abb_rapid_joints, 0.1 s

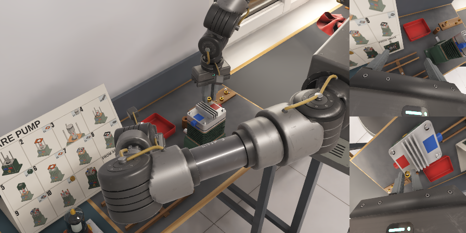R joints 110 -7 -128 97 -47 15 -138, 476 0 216, 0 0 -100, 48 88 0, 19. L joints 85 64 -114 118 -23 -16 -94, 519 280 196, 48 -46 -75, -69 -72 0, 94. Torso joints 850. Camera -101 934 1128, 45 -59 -67, -79 -61 0
T_ROB_R: MoveAbsJ [109.8,-7.3,-128.3,97.2,-47.3,14.6,-137.8], vmax, fine, tool0;
T_ROB_R: g_MoveTo 19.3;
T_ROB_L: MoveAbsJ [85.4,63.9,-113.9,118.0,-22.6,-15.7,-94.3], vmax, fine, tool0;
T_ROB_L: g_MoveTo 94.2;
Set_torso [849.6];

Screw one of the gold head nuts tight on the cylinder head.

T_ROB_R: MoveAbsJ [109.8,-7.3,-128.3,97.2,-47.3,14.6,-137.7], vmax, fine, tool0;
T_ROB_R: g_MoveTo 7.3;
T_ROB_L: MoveAbsJ [85.4,63.9,-113.9,117.9,-22.5,-15.6,-94.3], vmax, fine, tool0;
